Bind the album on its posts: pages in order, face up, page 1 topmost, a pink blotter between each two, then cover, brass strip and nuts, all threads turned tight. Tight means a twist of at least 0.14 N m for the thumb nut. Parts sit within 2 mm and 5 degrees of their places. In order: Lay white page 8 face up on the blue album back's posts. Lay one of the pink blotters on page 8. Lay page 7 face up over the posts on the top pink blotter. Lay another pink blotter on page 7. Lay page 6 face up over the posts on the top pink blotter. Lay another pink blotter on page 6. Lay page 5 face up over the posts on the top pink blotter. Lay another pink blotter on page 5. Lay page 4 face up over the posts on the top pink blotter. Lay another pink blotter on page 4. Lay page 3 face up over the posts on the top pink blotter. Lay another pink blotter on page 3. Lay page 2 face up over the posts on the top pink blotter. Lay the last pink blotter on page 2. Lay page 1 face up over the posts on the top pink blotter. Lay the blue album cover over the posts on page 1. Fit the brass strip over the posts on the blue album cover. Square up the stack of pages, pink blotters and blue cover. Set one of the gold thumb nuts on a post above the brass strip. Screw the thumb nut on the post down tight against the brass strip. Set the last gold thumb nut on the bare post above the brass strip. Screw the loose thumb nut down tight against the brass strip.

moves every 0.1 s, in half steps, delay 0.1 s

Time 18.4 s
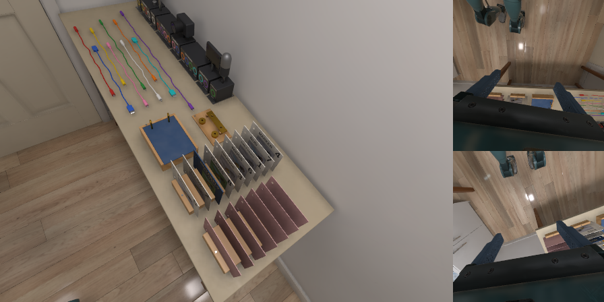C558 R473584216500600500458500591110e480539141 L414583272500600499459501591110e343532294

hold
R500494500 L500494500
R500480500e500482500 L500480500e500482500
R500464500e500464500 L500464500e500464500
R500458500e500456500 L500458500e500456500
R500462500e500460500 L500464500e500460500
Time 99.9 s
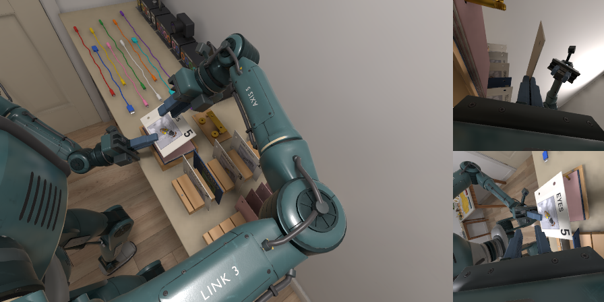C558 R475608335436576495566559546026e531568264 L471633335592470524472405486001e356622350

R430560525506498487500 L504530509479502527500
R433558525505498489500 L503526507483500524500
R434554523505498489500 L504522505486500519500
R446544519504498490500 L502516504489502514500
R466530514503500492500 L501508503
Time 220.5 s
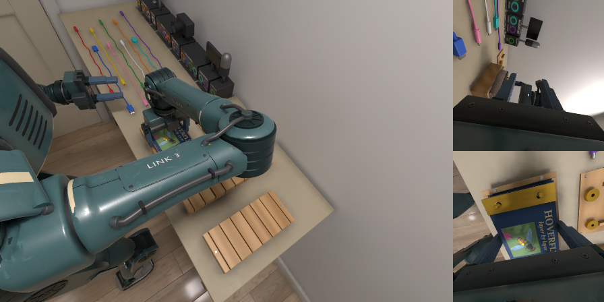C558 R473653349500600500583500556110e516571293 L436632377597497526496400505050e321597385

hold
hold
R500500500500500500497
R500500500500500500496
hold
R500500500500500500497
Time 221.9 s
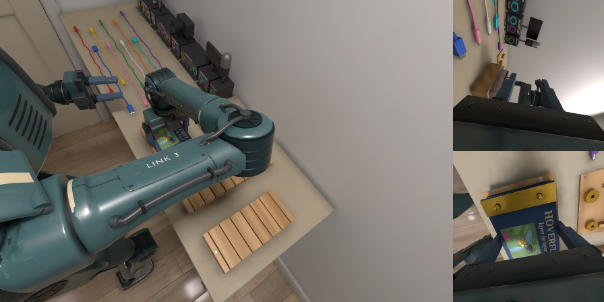C558 R473653350500600499582500557105e516571293 L436632377597497526496400505050e321597385

R501500510
R501500510
hold
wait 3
R501500503
R498500499
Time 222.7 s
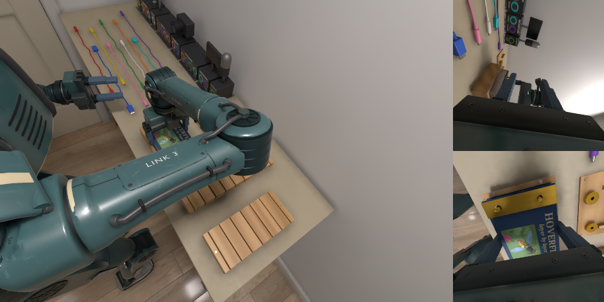C558 R473653350500600499582501557105e515571294 L436632377597497526496400505050e321597385

hold
hold
hold
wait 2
R499502497
R500500496
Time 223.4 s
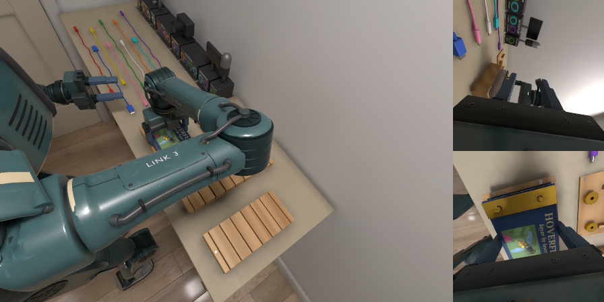C558 R473653350500600500583500556105e515571294 L436632377597497526496400505050e321597385

hold
hold
R500500500
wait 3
R501500503
hold
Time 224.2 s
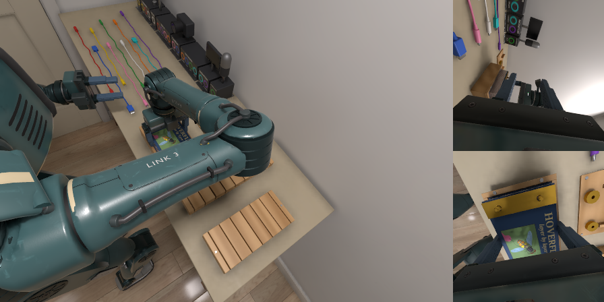C558 R473653350500600500583500556105e515571293 L436632377597497526496400505050e321597385

hold
hold
hold
hold
hold
R500500500500498500500
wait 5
R500500500500500500510
hold
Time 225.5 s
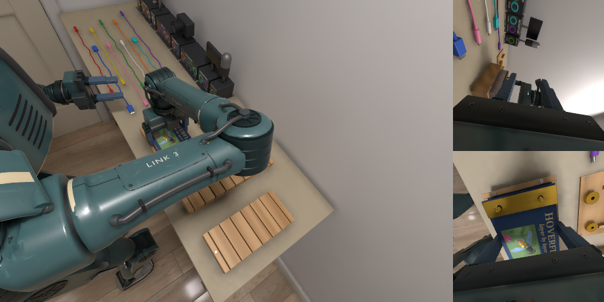C558 R473653350500600500582500557105e515571294 L436632377597497526496400505050e321597385

hold
hold
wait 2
R500500500500500500497
hold
R500500500500500500497
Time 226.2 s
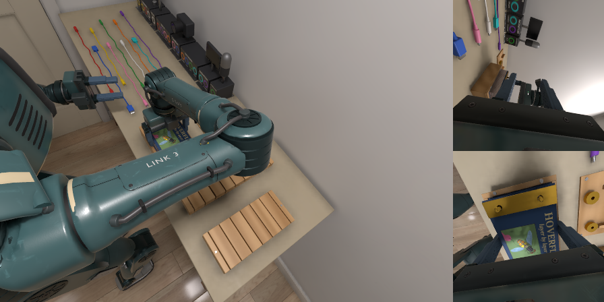C558 R473653350500600500582500557107e515571294 L436632377597497526496400505050e321597385

hold
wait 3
R500502500497500501500
R500502500496500500500
R500500500
hold
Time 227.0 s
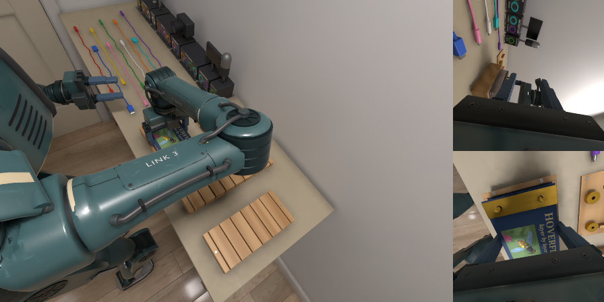C558 R473653350500600498582501557105e515571294 L436632377597497526496400505050e321597385

hold
hold
hold
hold
R501500498498500499500
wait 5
R500502500500500500505
hold
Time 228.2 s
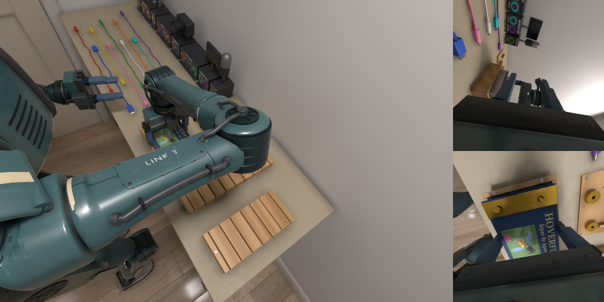C558 R473653350501600497582501557105e515571295 L436632377597497526496400505050e321597385

R500500500
hold
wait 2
R500496500
R500490500
R500480500
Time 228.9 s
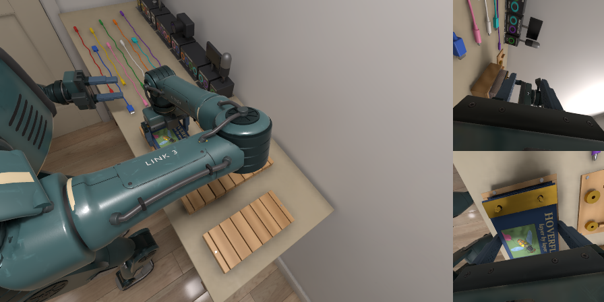C558 R473653350501600497582501557110e515571295 L436632377597497526496400505050e321597385

R501470503500498500500
R510454511500486500500
R521448520500472500460
R538464538499452502460
R553488551499432502460
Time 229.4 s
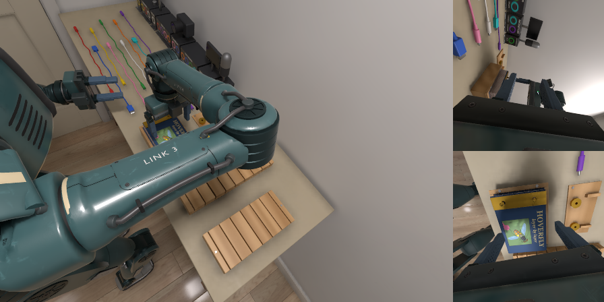C558 R476642353501600498572501569100e515566294 L436632377597497526496400505050e321597385

R563500562501420503460
R566502564501416503460
R564508563503416502467
R559520560503420502500
R547544546502438501500
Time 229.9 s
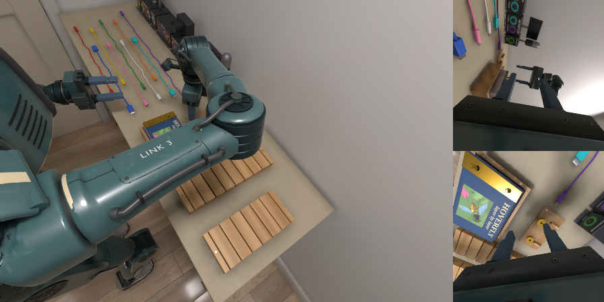C558 R495643372500600499499501600050e510570301 L436632377597497526496400505050e321597385

R530562528500460500500
R513560513501480498500
R504542505
R500520500
R500506500
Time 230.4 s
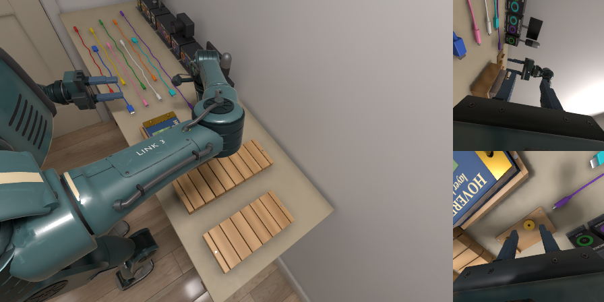C558 R499655376500600500480501598044e506577305 L436632377597497526496400505050e321597385

hold
hold
R500508500
R500518500
R499530502
R499536502
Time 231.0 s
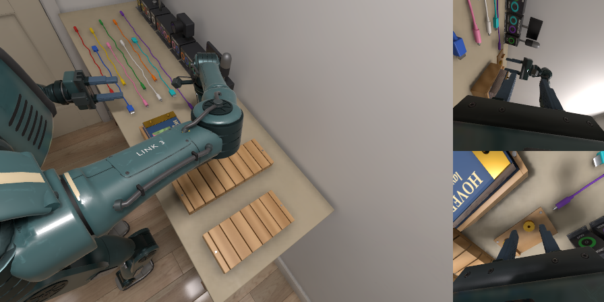C558 R499658376500600500480500598044e506579305 L436632377597497526496400505050e321597385

R500532500
R500522500
R500510500
hold
hold
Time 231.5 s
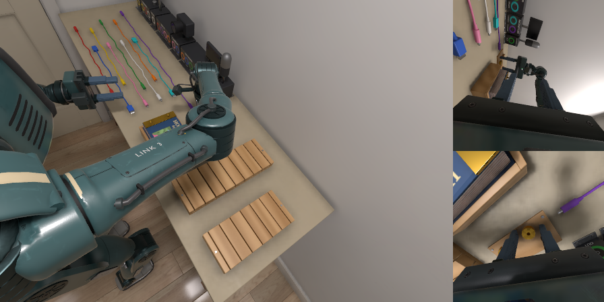C558 R499664376501600500480500598044e503583306 L436632377597497526496400505050e321597385

R500500500499498502460
R500500500499498502460
R500500500500500500461
hold
R500500500
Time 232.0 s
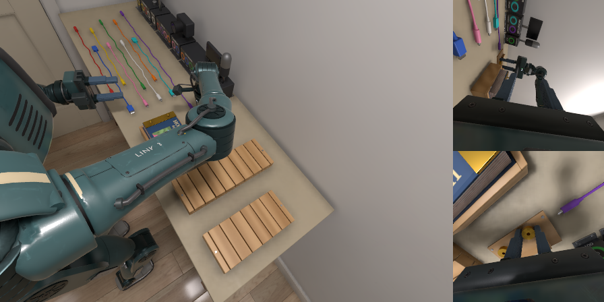C558 R499664376500600500480500598024e503583306 L436632377597497526496400505050e321597385

hold
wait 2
R500488500
R500472500
R500446500
R498426499
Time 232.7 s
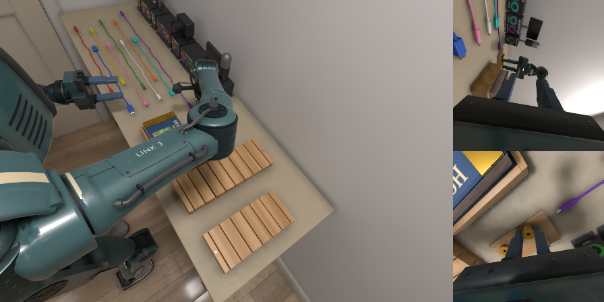C558 R499662376500600500480500598023e504581305 L436632377597497526496400505050e321597385

R490420496500496500500
R476428492500492500500
R453450481500484500500
R432474472499476502500e510474492
R419492467499472502500e504482498
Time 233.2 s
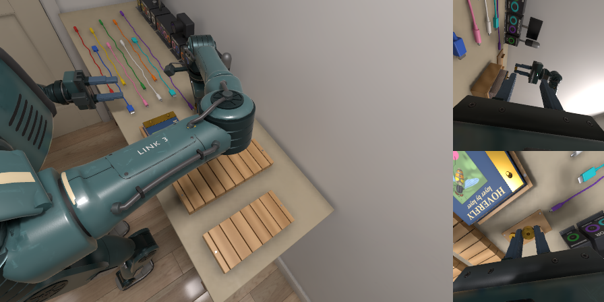C558 R491643373500600500471500596023e510569302 L436632377597497526496400505050e321597385

R413500465500472500500
R416502465500472500500
R425502470499474502500
R444502480499480502500
R466500486500488500500
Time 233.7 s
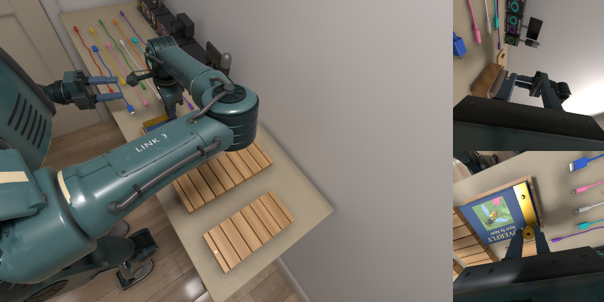C558 R471642364500600500449500586023e509567302 L436632377597497526496400505050e321596385

R485500493500494500500
hold
hold
R493500496
R485500493
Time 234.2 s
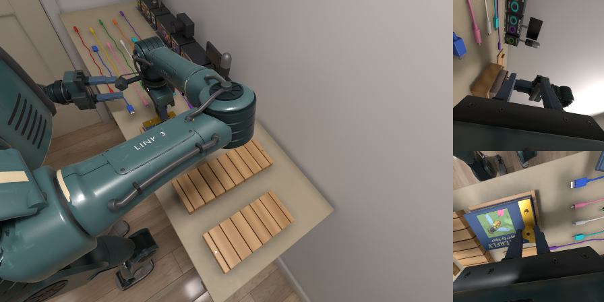C558 R467643362500600500444500583023e509567303 L436632377597497526496400505050e321596385

R479500489
R475500487
R475500487
R477502488
R484504492
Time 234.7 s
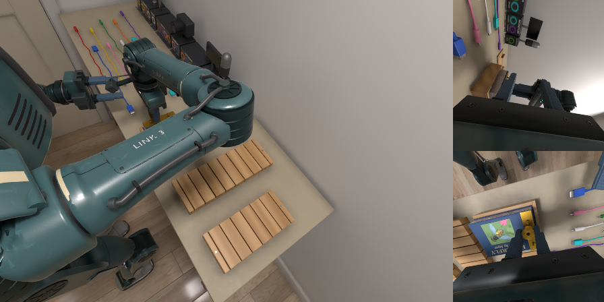C558 R461643359500600500444500583023e508567304 L436632377597497526496400505050e321596385

R492504497
R498506499
R500508500
R500506500
hold
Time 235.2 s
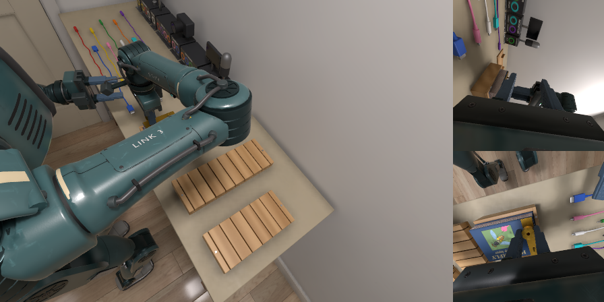C558 R459644358500600500444500583023e507568305 L436632377597497526496400505050e321596385

R500502500
hold
hold
R500502500500500500510
hold
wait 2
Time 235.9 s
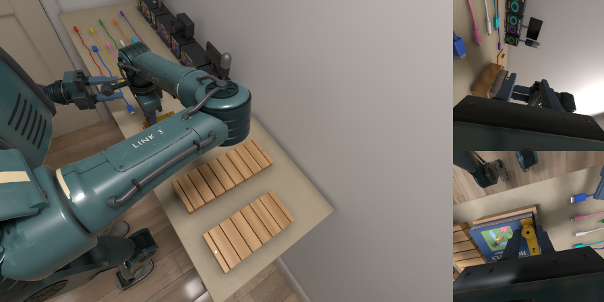C558 R459645358500600500444500583033e507568305 L436632377597497526496400505050e321596385

R500500500500488500500
R500500500500464500500
R498500499500440500500
R498500499500420500500
R500502500500410500500
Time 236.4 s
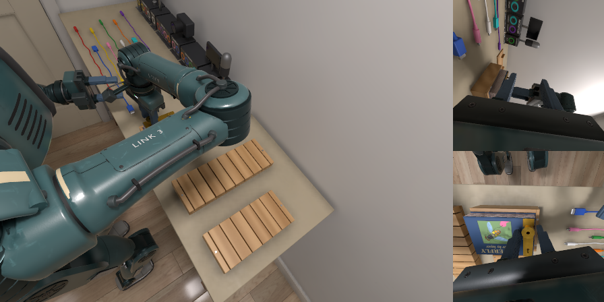C558 R458645358500600500420500560033e507568305 L436632377597497526496400505050e321596385

R500502500500408500500
R500500500499408502500
R500500500499408502500
R500502500500416500500
R500502500500428500500
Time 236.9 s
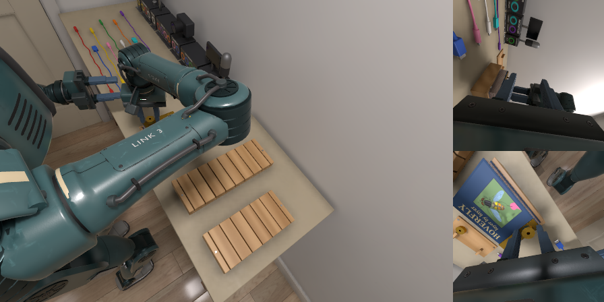C558 R458645358500600500403500478033e507568305 L436632377597497526496400505050e321596385

R500500500500464500488
R500500500500516500500
R500500500500560500500
R500500500500588500500e499494502
R500500500499602497500
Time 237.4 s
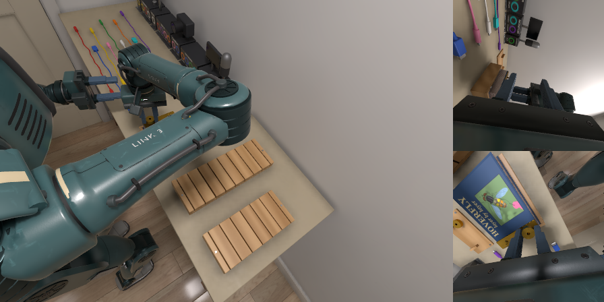C558 R458645358500600500401500484025e507568305 L436632377597497526496400505050e321596385

R498500499499606497496
R498500499500608500500
R498500499502606501500
R500502500500606500500
R500502500500606500500
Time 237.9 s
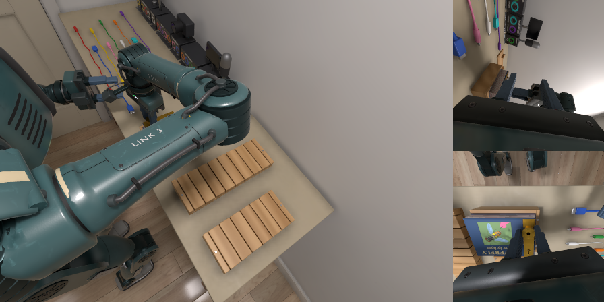C558 R458645358500600500433500575024e507568305 L436632377597497526496400505050e321596385

R500502500500608500500
R498502499501608498500
R500502500501608498500
R500502500500606500500
R499502502502606501500
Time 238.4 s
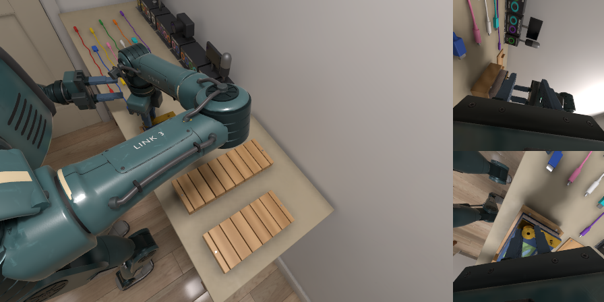C558 R458645358500600499529501596024e507570304 L436632377597497526496400505050e321596385

R499502502501608498500
R499502502501606498500
R499502502501606498500
R500502500502608501500
R500502500502608501500
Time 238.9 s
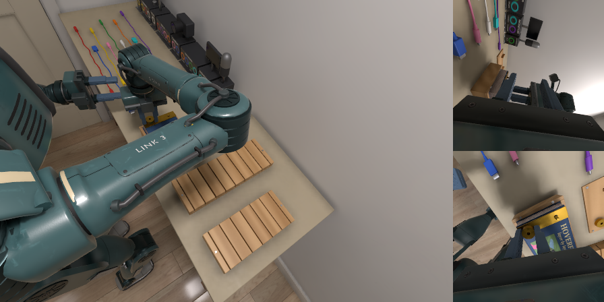C558 R458646358500600500596500526024e508572304 L436632377597497526496400505050e321596385

R500502500501606498500e501502498
R500500500500606500500
R500500500500606500500
R502502501500608500500
R502502501500608500500
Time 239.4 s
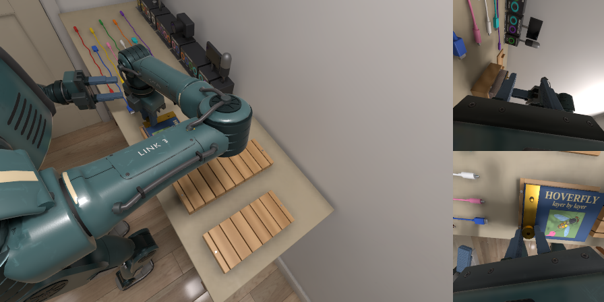C558 R458646358499600501574501432024e508574303 L436632377597497526496400505050e321596385

R502502501499608497500
R502502501499606497500
R502502501500608500500e501504498
R503502499500596500500
R501502498501576498500
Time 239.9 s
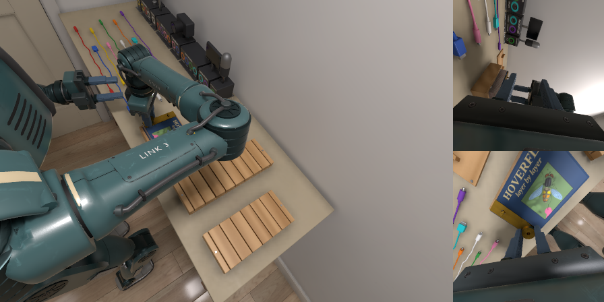C558 R458646358500600500482500402024e508576303 L436632377597497526496400505050e321596385

R501502498500550500500
R501502498500522500500
hold
hold
R500500500498476499510
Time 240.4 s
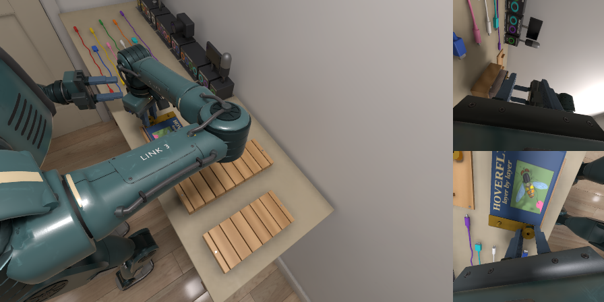C558 R458646358500600501453501412024e508577302 L436632377597497526496400505050e321596385

R500500500498448499509
R500500500499420502500
R500500500499402502500
R500500500500396500500
R499500502500394500500
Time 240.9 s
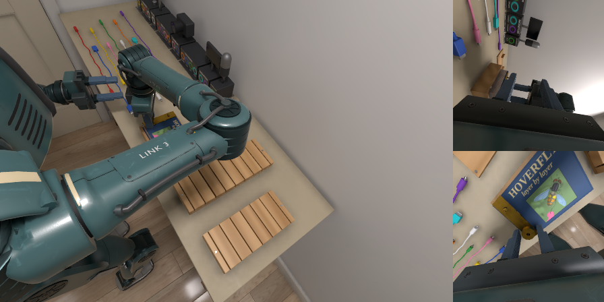C558 R458646358500600500517500401033e508576303 L436632377597497526496400505050e321596385

R500500500500394500500
R500500500500392500500
R500498500500392500500
R500498500498394499500
R500500500497394501500
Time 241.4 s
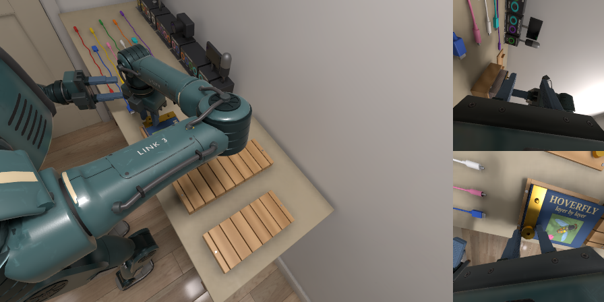C558 R458646358501600501593500463033e508573303 L436632377597497526496400505050e321596385

R500500500499394502500
R500500500500394500500
R500500500500394500500
R499500502499392502500
R500500500499392502500
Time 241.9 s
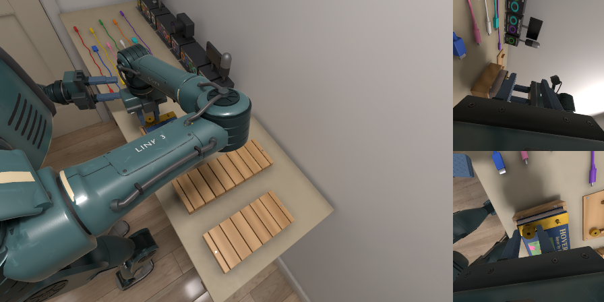C558 R458646358500600500574500567033e508571304 L436632377597497526496400505050e321596385

R500500500500394500500e498486503
R500500500500394500500
R500500500500392500500
R500500500498394499500
R500498500498394499500
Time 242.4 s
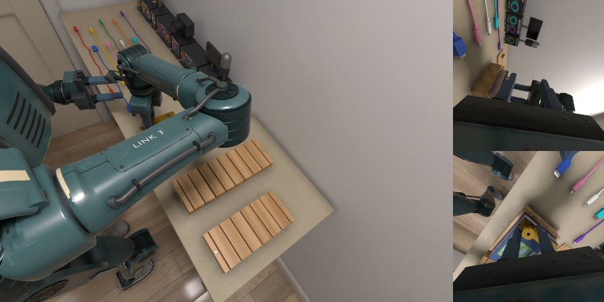C558 R458646358500600501492499600033e507569304 L436632377597497526496400505050e321596385

R500500500499394502500
R500500500499392502500
R500500500500392500500
R500500500500394500500
R500500500498394499500
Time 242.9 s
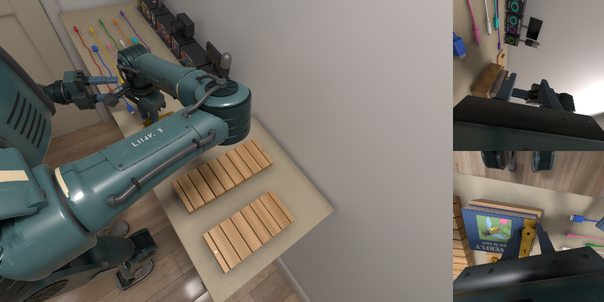C558 R458646358500600501411500546033e507568305 L436632377597497526496400505050e321596385

R500500500498394499500
R500500500499396502500
R500500500499412502500
R502500501500440500488
R500500500501490498500
